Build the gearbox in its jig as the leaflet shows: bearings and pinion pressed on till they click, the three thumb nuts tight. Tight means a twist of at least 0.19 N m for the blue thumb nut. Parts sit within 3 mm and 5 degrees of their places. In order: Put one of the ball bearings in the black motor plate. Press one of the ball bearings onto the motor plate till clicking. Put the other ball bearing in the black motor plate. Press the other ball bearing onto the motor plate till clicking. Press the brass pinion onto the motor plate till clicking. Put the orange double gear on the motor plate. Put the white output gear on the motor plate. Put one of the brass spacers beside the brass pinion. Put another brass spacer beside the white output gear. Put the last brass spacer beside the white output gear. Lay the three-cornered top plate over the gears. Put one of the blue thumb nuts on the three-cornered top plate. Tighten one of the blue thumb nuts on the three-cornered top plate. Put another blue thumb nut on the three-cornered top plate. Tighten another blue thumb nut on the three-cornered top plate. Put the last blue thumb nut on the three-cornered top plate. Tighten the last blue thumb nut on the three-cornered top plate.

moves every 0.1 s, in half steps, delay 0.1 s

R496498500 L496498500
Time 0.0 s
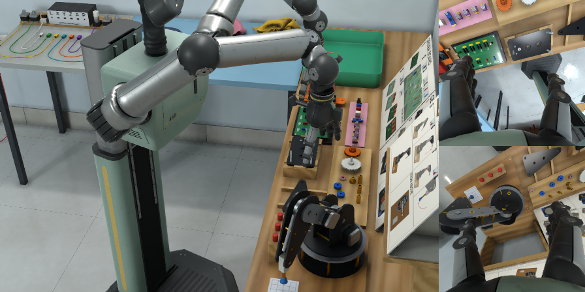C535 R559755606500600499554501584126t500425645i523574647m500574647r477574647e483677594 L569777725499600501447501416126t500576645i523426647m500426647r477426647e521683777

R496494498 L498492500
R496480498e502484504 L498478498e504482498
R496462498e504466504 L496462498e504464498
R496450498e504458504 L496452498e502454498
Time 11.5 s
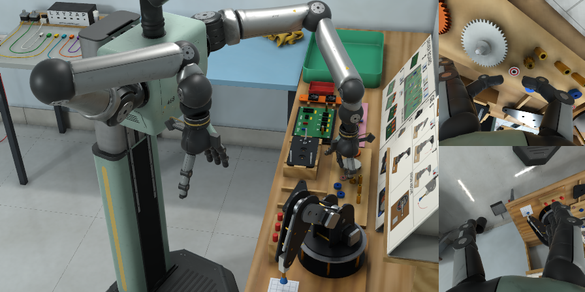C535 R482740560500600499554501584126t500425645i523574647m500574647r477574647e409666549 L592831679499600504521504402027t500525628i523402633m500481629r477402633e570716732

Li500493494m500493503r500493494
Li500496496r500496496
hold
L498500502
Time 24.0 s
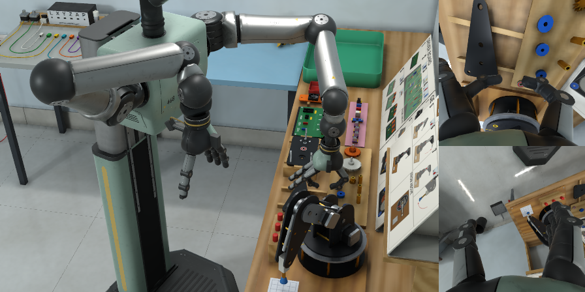C535 R482740560500600499554501584126t500425645i523574647m500574647r477574647e409666549 L572823643495600502599505490031t500525629i523397629m500477631r477397629e571719712

L509532429500490498500
L505538467
L503526492
hold
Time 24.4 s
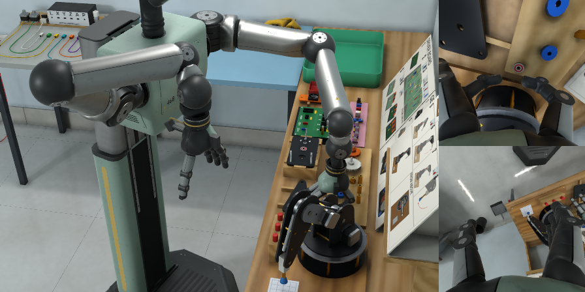C535 R481740560500600499554501584126t500425645i523574647m500574647r477574647e409666549 L574831629495600502600505496031t500525629i523397629m500477631r477397629e568726694

hold
hold
hold
hold
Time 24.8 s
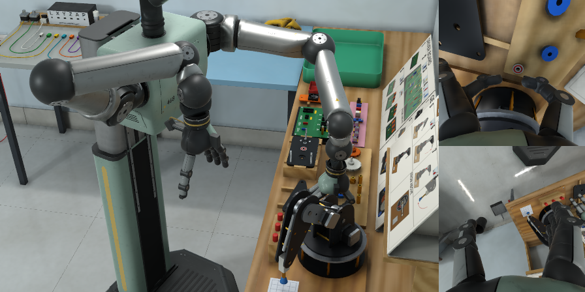C535 R481740560500600499554501584126t500425645i523574647m500574647r477574647e409666549 L574831629496600501600504496031t500525629i523397629m500477631r477397629e568726694

hold
hold
L500498504
hold
hold
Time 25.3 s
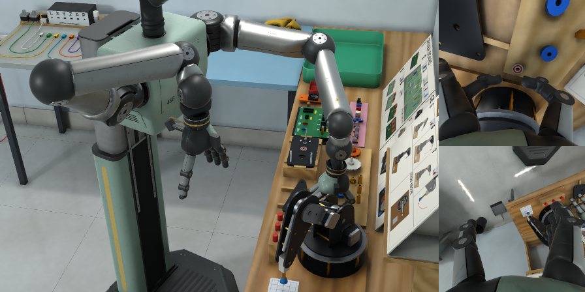C535 R481740560500600499554501584126t500425645i523574647m500574647r477574647e409666549 L574831629496600501600504496031t500525629i523397629m500477631r477397629e568726694

hold
L507508505498470500500
L513520509498446502500e501520510
L511530507498460502500
L504532502
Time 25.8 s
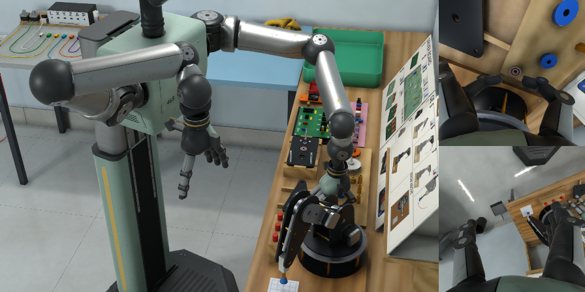C535 R481740560500600499554501584126t500425645i523574647m500574647r477574647e409666549 L576833630495600499599505516031t500525629i523397629m500477631r477397629e568728696

L498524502
L498510502
L498502502
L498500502
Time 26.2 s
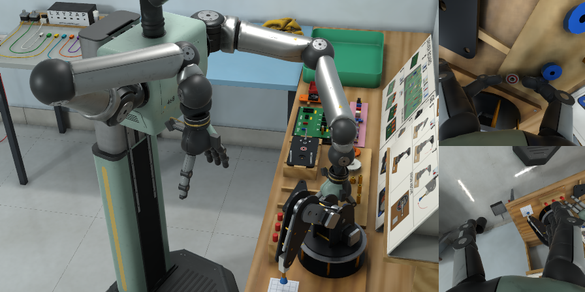C535 R482740560500600499554501584126t500425645i523574647m500574647r477574647e409666549 L576838630495600499597505522031t500525629i523397629m500477631r477397629e568731695

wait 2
Lt500496500m500503500
Lt500494500m500505500
hold
Lm500505500
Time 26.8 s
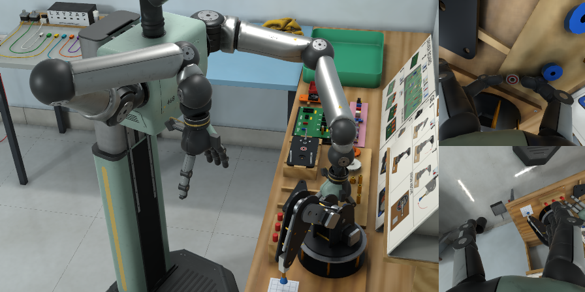C535 R482740560500600499554501584126t500425645i523574647m500574647r477574647e409666549 L576838630495600499597505522027t500523629i523397629m500479631r477397629e567731695

Lt500497500m500505500
Lm500505500
Lt500497500m500505500
Lt500499499m500504498
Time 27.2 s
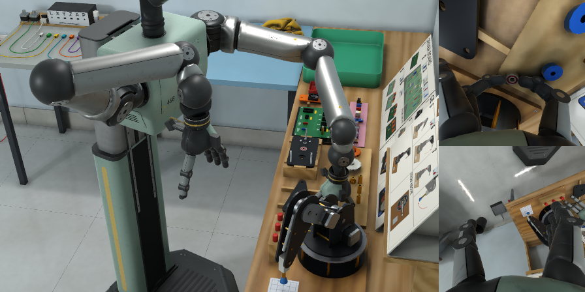C535 R481740560500600499554501584126t500425645i523574647m500574647r477574647e409666549 L576838630495600499597505522017t500519629i523397629m500484631r477397629e567731695

Lt500493496i500503502m500512493r500505504
Lt500488492i500506505m500520486r500506505
Lt500487492i500506505m500520487r500506505
Lt500485492i500506505m500522486r500506505
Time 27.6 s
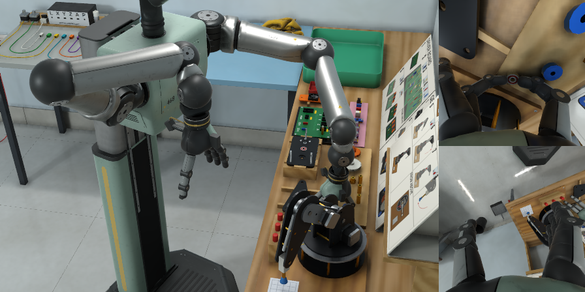C535 R481740560500600499554501584126t500425645i523574647m500574647r477574647e409666549 L576838630495600499597505522015t500518629i523401632m500486630r477402632e567731695

Lt500485491i500506505m500523485r500506505
Li500507505m500524485r500507505
Li500507505r500507504
L498496502r500507504
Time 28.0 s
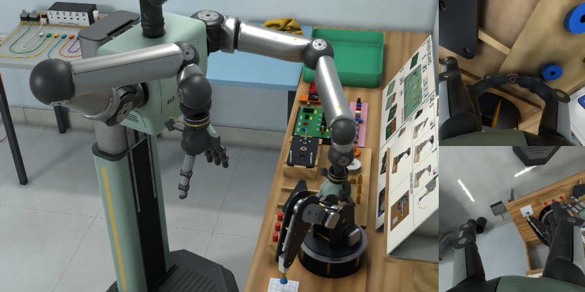C535 R481740560500600499554501584126t500425645i523574647m500574647r477574647e409666549 L576838630495600499597505522014t500518629i523408638m500486630r477409638e568731695

L498488502i500504503r500507504
L500466502r500507504
L500436502i500501500r500507504
L494422523500502500500
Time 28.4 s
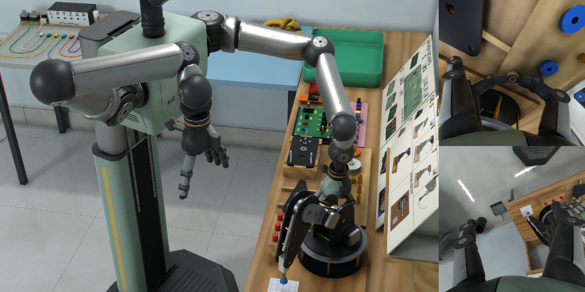C535 R482740560500600499554501584126t500425645i523574647m500574647r477574647e409666549 L576831630495600498597505522014t500518629i523413641m500486631r477418643e568727697

L484426562500506500500
L475444595500510500500
L471466617500512500500
Re506498501 L470482623500514500500e499482611
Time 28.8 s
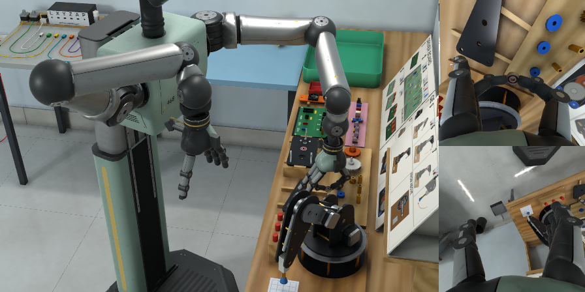C535 R481740560500600499554501584126t500425645i523574647m500574647r477574647e408666549 L572819645496600498599504517014t500518629i523417644m500486631r477421645e571720711

L470486623502514500500
L469484621502514500500
L469484621502514500500
L468486624502512502500
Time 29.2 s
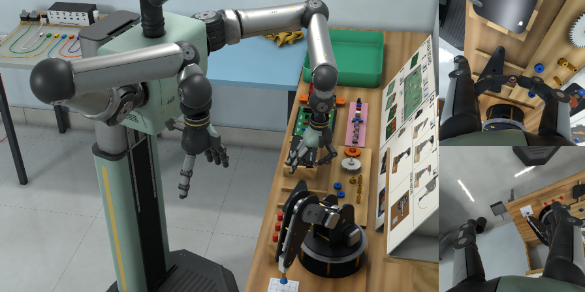C535 R482740560500600499554501584126t500425645i523574647m500574647r477574647e409666549 L566816672497600499600504506014t500518629i523417644m500486631r477421645e568717737

L469488621500512500500
L476508603500512500500
L483542570
L490562537502504500500
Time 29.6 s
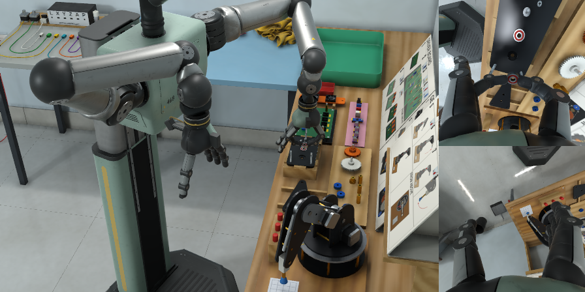C535 R481740560500600499554501584126t500425645i523574647m500574647r477574647e409666549 L559818697496600499600504497014t500518629i523418644m500486631r477421645e556720765

L497560512502502500500e505514493
L498542502
hold
hold
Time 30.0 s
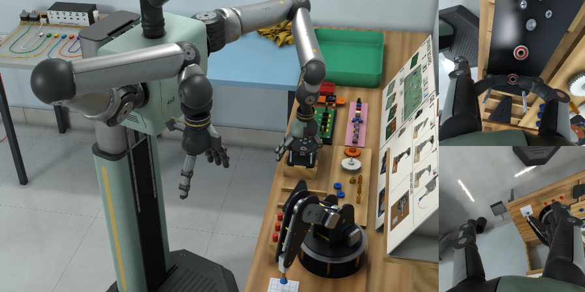C535 R482740560500600499554501584126t500425645i523574647m500574647r477574647e409666549 L559828699496600501600504496014t500518629i523418644m500486631r477421645e557722764

hold
hold
hold
hold
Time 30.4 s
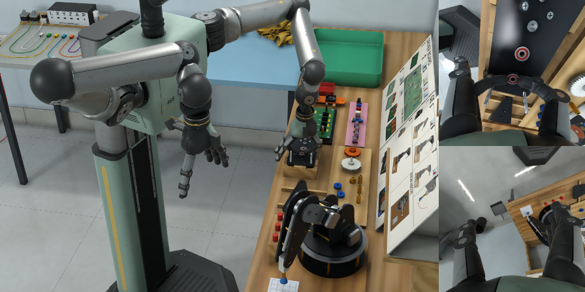C535 R482740560500600499554501584126t500425645i523574647m500574647r477574647e409666549 L559828699496600500600504496014t500518629i523418644m500486631r477421645e557722764

hold
L498500498
hold
L498498498
hold
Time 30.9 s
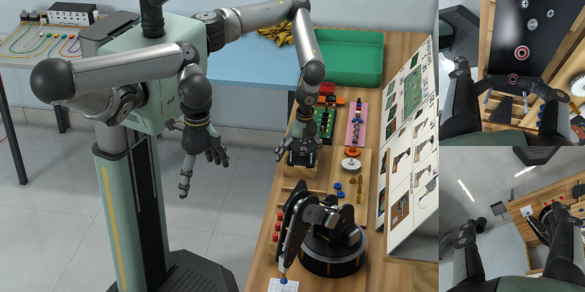C535 R482740560500600499554501584126t500425645i523574647m500574647r477574647e409666549 L559828699496600500600504496014t500518629i523418644m500486631r477421645e557722764

hold
hold
L500502500
L500506500
L498506500
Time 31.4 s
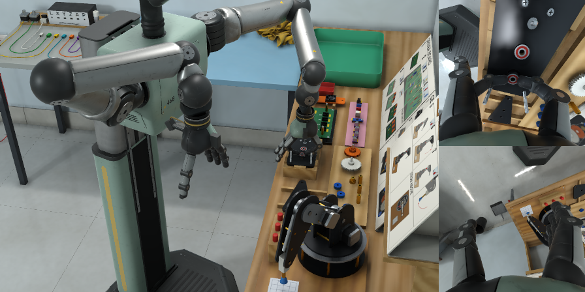C535 R482740560500600499554501584126t500425645i523574647m500574647r477574647e409666549 L559828698496600500600504496014t500518629i523418644m500486631r477421645e557722763

L498504500
L498504500
hold
hold
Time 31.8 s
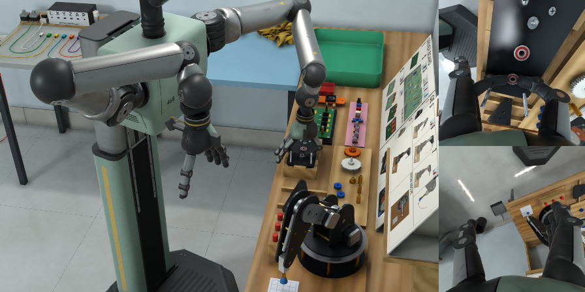C535 R482740560500600499554501584126t500425645i523574647m500574647r477574647e409666549 L559829698496600500600504496014t500518629i523418644m500486631r477421645e558723763

hold
L498502500500498500500t500492495i500497498m500513493
L498502500500496500500t500501500i500499500m500501500
L498502500500500500500m500500501
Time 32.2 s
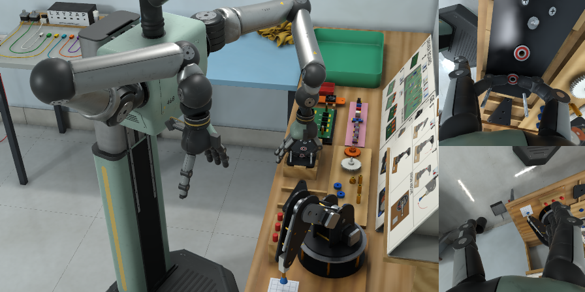C535 R482740560500600499554501584126t500425645i523574647m500574647r477574647e409666549 L559829698496600500600504497014t500518629i523418644m500486631r477421645e557723763

Lt500501500m500499500
L498496500500502500500t500501500m500499500
L498490500t500502500m500498500r500498499
L498482500t500505500i500495497m500494500r500493496
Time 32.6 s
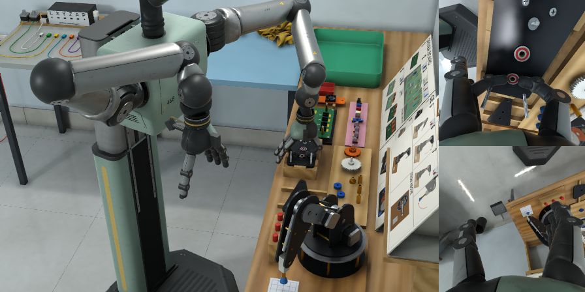C535 R482740560500600499554501584126t500425645i523574647m500574647r477574647e409666549 L559829699496600500600504496016t500519629i523417644m500486631r477421645e557723763

L498478500i500489493m500493500r500487492
L498486500t500502500i500487491m500495500r500486492
Li500492494r500487491
Li500491493r500489492
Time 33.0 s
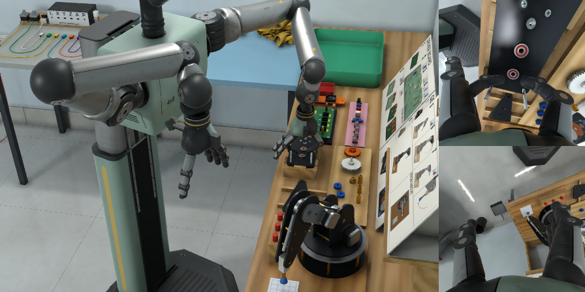C535 R482740560500600499554501584126t500425645i523574647m500574647r477574647e409666549 L559826698496600500600504496026t500523629i523408638m500480631r477410639e557722764

Li500492494r500492494
L498498500t500497500i500491492m500502499r500494495
Lt500495500i500495495m500506499
Lt500495500m500505500
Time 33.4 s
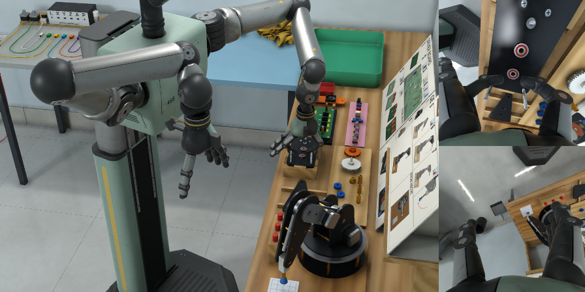C535 R482740560500600499554501584126t500425645i523574647m500574647r477574647e409666549 L559826698496600500600504496026t500522629i523400632m500479631r477399630e557722764

Lt500496500m500505500
Lt500497500m500505500
Lt500497500m500505500
Lt500497500m500505500
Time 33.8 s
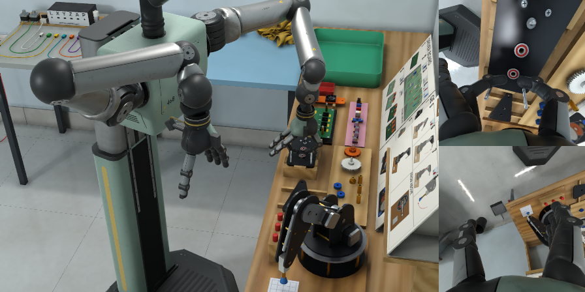C535 R482740560500600499554501584126t500425645i523574647m500574647r477574647e409666549 L559826698496600500600504496015t500518629i523398629m500485631r477397629e557722764

Lt500496500m500505500
Lt500496500m500505500
Lt500496500m500505500
Lt500496500m500505500
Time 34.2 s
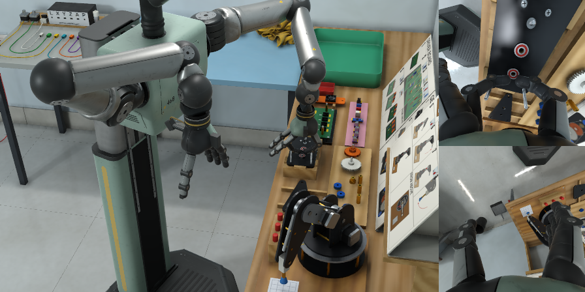C535 R482740560500600499554501584126t500425645i523574647m500574647r477574647e409666549 L559826698496600500600504496006t500514629i523398629m500491631r477397629e557722764

Lt500495500
Lt500495499
L498504500t500495499
L498510500t500499498i500500501m500503498r500501500
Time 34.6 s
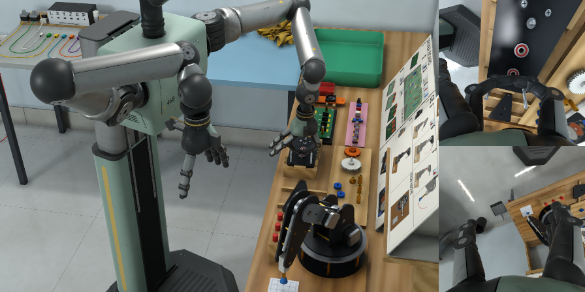C535 R482740560500600499554501584126t500425645i523574647m500574647r477574647e409666549 L559826698496600500600504496000t500510630i523398629m500495631r477397629e557722764

L500510500t500498498i500502502m500504497r500503502
L500508500i500504504r500504503
L498508502i500506505m500504498r500502502
L496510502i500506505r500501500
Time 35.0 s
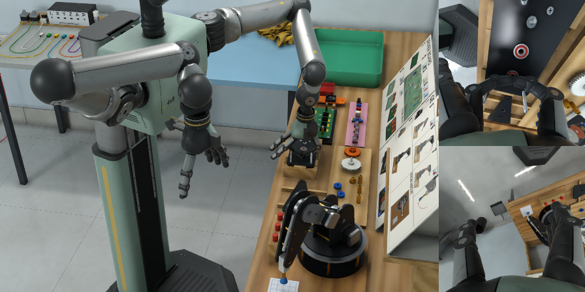C535 R482740560500600499554501584126t500425645i523574647m500574647r477574647e409666549 L559828698496600500600504496000t500509629i523399630m500495630r477403634e557722763

L496512502i500505504r500499499
L496514502t500494497i500504503m500512494
L496518502t500488493i500504503m500519487r500505503
L496520502t500486492i500506504m500522484r500507505
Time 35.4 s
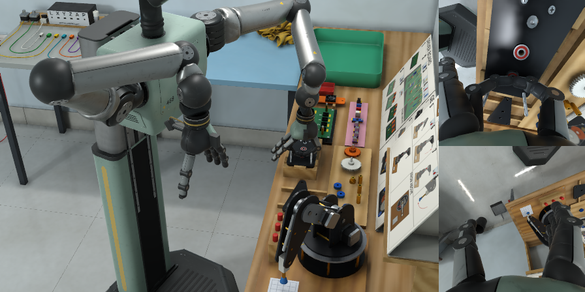C535 R481740560500600499554501584126t500425645i523574647m500574647r477574647e409666549 L559829698496600500600504496000t500509627i523405636m500496629r477404635e557723763

Li500507504
L496516502i500507504m500521486r500507504
Li500507504r500507504
Li500507504r500507504
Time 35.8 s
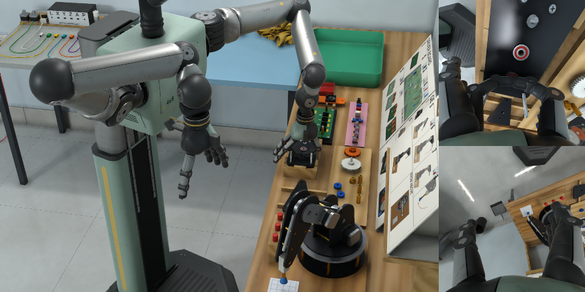C535 R481740560500600499554501584126t500425645i523574647m500574647r477574647e409666549 L560830698497600500600503496000t500508626i523413640m500497627r477411640e558723763

Li500507504r500507504
L496518502
L496520502
hold
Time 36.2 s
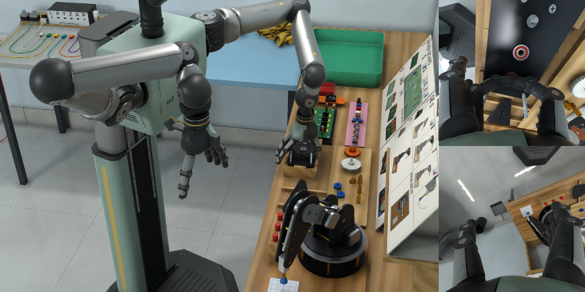C535 R481740560500600499554501584126t500425645i523574647m500574647r477574647e409666549 L560830698497600500600503496000t500508626i523420644m500497627r477419644e558723763

Li500501500
hold
Li500501500
L496516502m500521487
L496496502t500494497i500494497m500512493r500494497
L496470502t500507503i500486492m500494501r500484490
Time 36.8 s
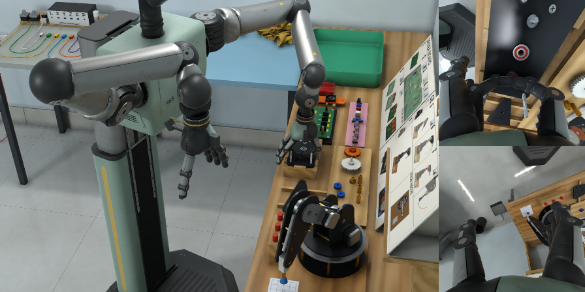C535 R481740560500600499554501584126t500425645i523574647m500574647r477574647e409666549 L559830698497600500600503496000t500508626i523422645m500497628r477421645e558723763

L496440502t500516503i500481489m500481502r500483489
L498418500t500516503i500483489m500480502r500487491e493468515
L513412489500494500500i500488491r500489491e500464502
L534424475500486500500i500494494e511468485
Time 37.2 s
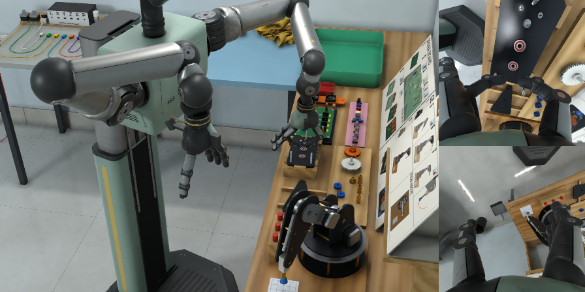C535 R482740560500600499554501584126t500425645i523574647m500574647r477574647e409666549 L560816698496600500600504497022t500521629i523402633m500481630r477404634e556719766

L562478458500476502500
L585530444500468502500t500502500i500496497
L592556437500464502500t500501499i500498498
L591558439500466500500i500496496
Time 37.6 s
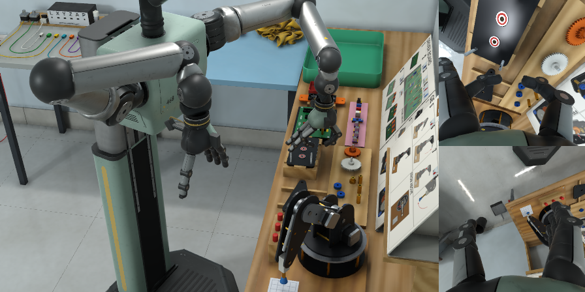C535 R482740560500600499554501584126t500425645i523574647m500574647r477574647e409666549 L575815688495600499598505517031t500525629i523400631m500476631r477398629e561716757

L589556441500466498500i500498498e532524413
L583552444500466498500e529522409
L566542455500474498500
L545528470500482498500
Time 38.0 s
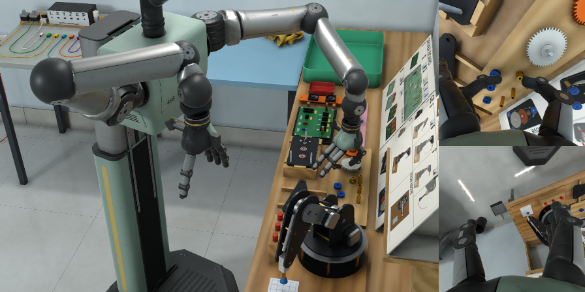C535 R482740560500600499554501584126t500425645i523574647m500574647r477574647e409666549 L594827675495600498591505541031t500525628i523397629m500476631r477398629e568721738

L523512486498490498500
hold
hold
L496500502
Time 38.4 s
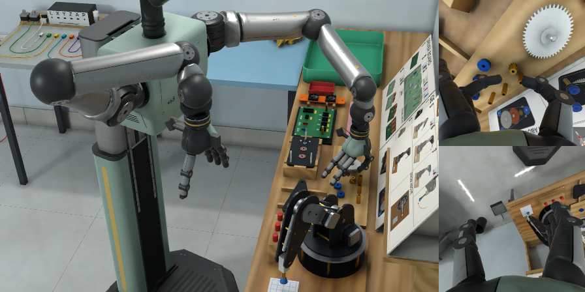C535 R482740560500600499554501584126t500425645i523574647m500574647r477574647e408666549 L598829672496600497588505547031t500525628i523397629m500476631r477398629e569723732

hold
hold
hold
hold
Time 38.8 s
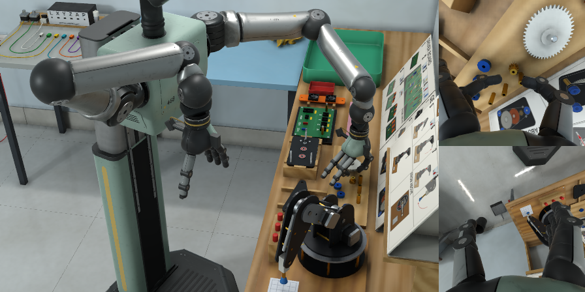C535 R482740560500600499554501584126t500425645i523574647m500574647r477574647e409666549 L598829672496600497588505547031t500525628i523397629m500476631r477398629e569724732

hold
hold
hold
L500498502
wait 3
L496512500
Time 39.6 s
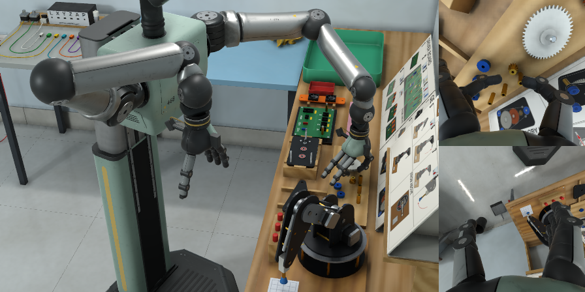C535 R482740560500600499554501584126t500425645i523574647m500574647r477574647e409666549 L599829672496600497588505547031t500525628i523397629m500476631r477398629e569724732

L496524500502500498500
L498530500
L500526498
L498520500
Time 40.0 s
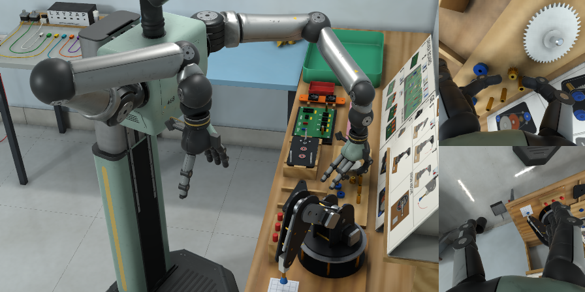C535 R482740560500600499554501584126t500425645i523574647m500574647r477574647e409666549 L598834672497600498588504547031t500525628i523397629m500476631r477398629e570726731

L498510502
hold
hold
hold
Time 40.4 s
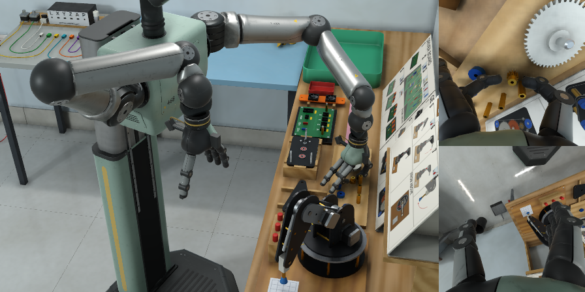C535 R482740560500600499554501584126t500425645i523574647m500574647r477574647e409666549 L598837672497600498588504547031t500525628i523397629m500476631r477398629e569728730

Lt500497500m500503500
Lt500495500m500505500
hold
Lm500505500
Lt500497500m500505500
Lm500505500
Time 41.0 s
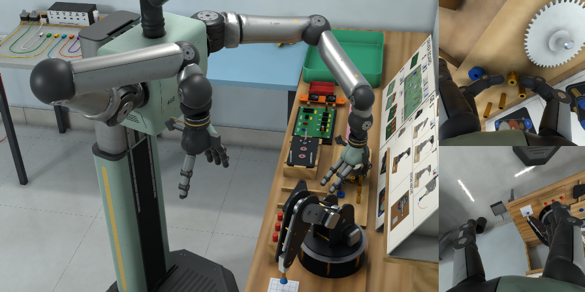C535 R482740560500600499554501584126t500425645i523574647m500574647r477574647e409666549 L598837672497600498588504547021t500521629i523397629m500482631r477398629e569728730

Lt500497500m500505500
Lt500497500m500505500
Lt500496500m500499500
Lt500498498i500501501m500505497r500501501
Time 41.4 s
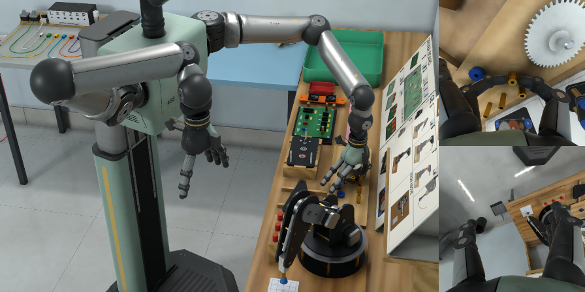C535 R482740560500600499554501584126t500425645i523574647m500574647r477574647e409666549 L598837672497600498588504547015t500519629i523397629m500486631r477398629e569727730

Li500504503r500502502
Lt500498498i500505504m500507497
Li500505505m500507497r500503503
Lt500496499i500504503m500508497r500504504
